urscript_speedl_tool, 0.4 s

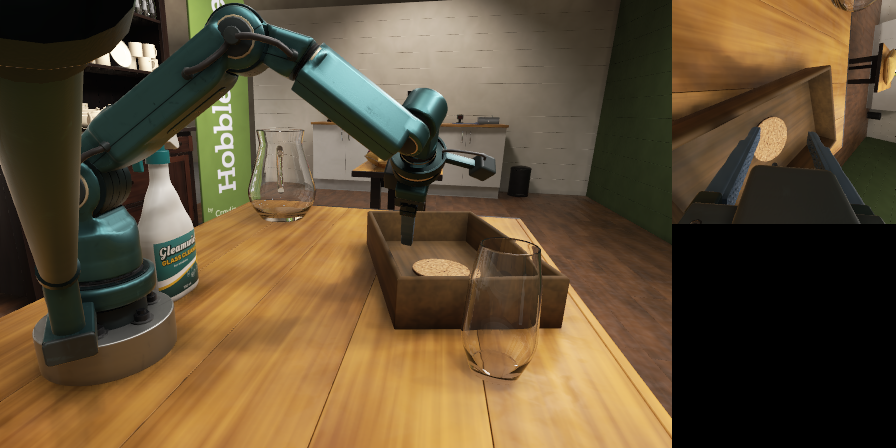R 123 165 622, 13 70 70, 29 -70 65, 60. Camera 282, 0 27 96, 100 -1 0

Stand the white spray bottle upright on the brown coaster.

speedl(in_tool([0.196, 0.006, -0.039, 0.18, 0.69, 0.19]), a=5)
rq_move(121)
